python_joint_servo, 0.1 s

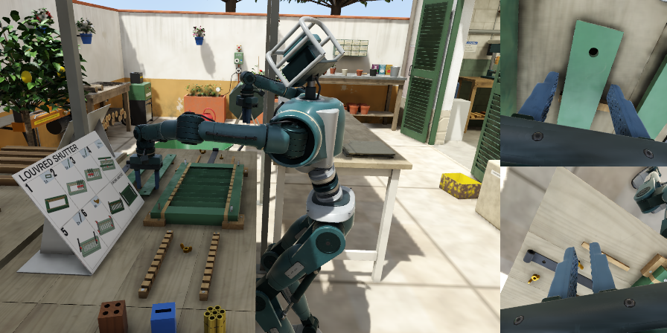R joints 103 78 -82 111 100 -108 -25, 377 -379 187, 0 0 -100, -87 50 0, 16. L joints 97 21 -114 58 -73 75 139, 600 181 28, 0 1 -100, 96 27 0, 58. Torso joints 352. Base. Camera -117 1287 569, 25 -91 -34, -96 -28 3
right.servo_j([1.795, 1.354, -1.433, 1.938, 1.753, -1.885, -0.430])
right.gripper.move(0.016)
left.servo_j([1.695, 0.367, -1.997, 1.011, -1.268, 1.317, 2.428])
left.gripper.move(0.058)
torso.move(0.352)
base.move(0.000, 0.000, 0.000)

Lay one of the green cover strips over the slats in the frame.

left.servo_j([1.689, 0.368, -1.998, 1.010, -1.272, 1.310, 2.427])
